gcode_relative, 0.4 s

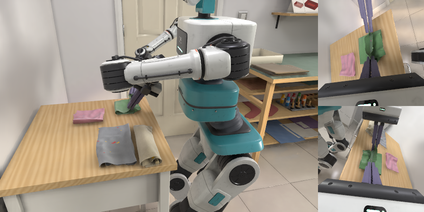R 339 -240 851, 20 80 -57, 87 13 48, 2. L 341 -128 835, 50 -31 -81, -87 -13 -48, 3. Base. Camera 292 841 1270, -7 -91 -41, -100 8 0

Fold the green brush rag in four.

T1 G91 G1 X-15.7 Y-3.4 Z-19.1 A-2.3 B-4.8 C-1.9 S0.0
T2 G91 G1 X-8.0 Y-3.3 Z-5.9 A0.4 B-3.8 C0.0 S5.4
